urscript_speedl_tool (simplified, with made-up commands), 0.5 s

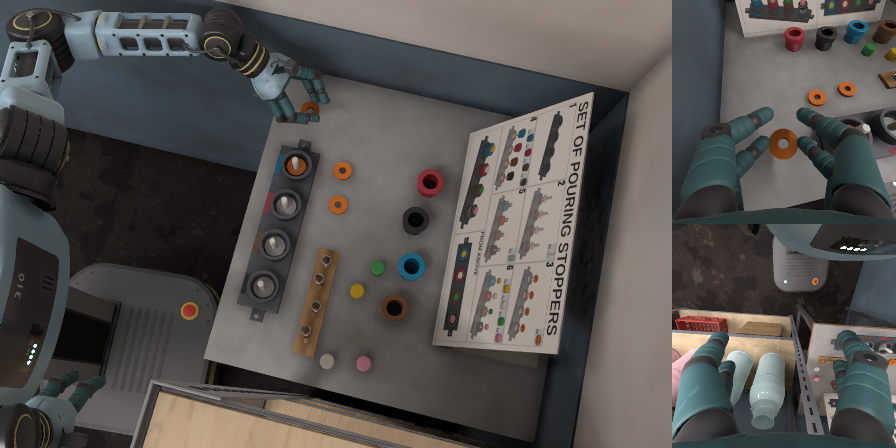R -350 947 -40, 0 100 0, 16 0 99, 112, tips 19 -66 131, 19 66 131, -19 66 131, -19 -66 131. L -51 1215 527, 69 65 -33, -43 0 -90, 23, tips 19 20 130, 19 -18 130, -19 -24 131, -19 23 131. Base. Camera 1295, -1 97 24, 100 1 0

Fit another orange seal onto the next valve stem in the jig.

right: speedl(in_tool([0.000, -0.001, 0.000, 0.00, 0.00, 0.00]), a=5)
right: rq_move(0)
right: set_thumb([0.000, 0.000, 0.000])
right: set_index([0.000, 0.000, 0.000])
right: set_middle([0.000, 0.000, 0.000])
right: set_ring([0.000, 0.000, 0.000])
left: speedl(in_tool([0.074, 0.219, 0.005, -0.36, 0.00, 0.31]), a=5)
left: rq_move(202)
left: set_thumb([0.000, 0.000, 0.000])
left: set_index([0.000, 0.000, 0.000])
left: set_middle([0.000, 0.000, 0.000])
left: set_ring([0.000, 0.000, 0.000])
set_base([0.000, 0.000, 0.000])
